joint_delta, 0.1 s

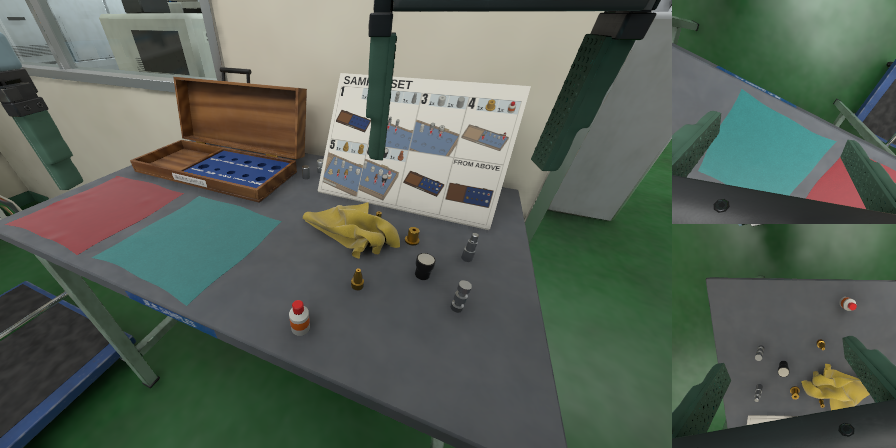R joints 161 16 -81 83 -57 110 -103, 443 -45 308, 1 0 -100, 1 100 0, 103. L joints 15 127 40 96 126 -98 29, 461 381 249, 0 0 -100, 0 100 0, 110. Torso joints 263. Base. Head 8 36. Camera 243 13 378, 80 12 -59, 14 -99 0

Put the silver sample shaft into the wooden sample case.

R478520484507463489488493 E500500
